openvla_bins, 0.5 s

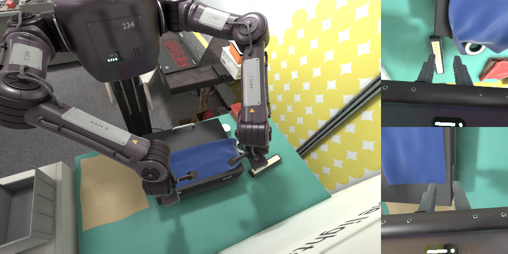R -67 215 662, 6 37 93, 35 86 -37, 28. L 244 133 754, 19 40 89, -36 -82 45, 31. Base. Camera 848, 6 -58 -82

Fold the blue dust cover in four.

120 116 106 121 145 118 65 136 112 114 114 112 136 79 128 128 128
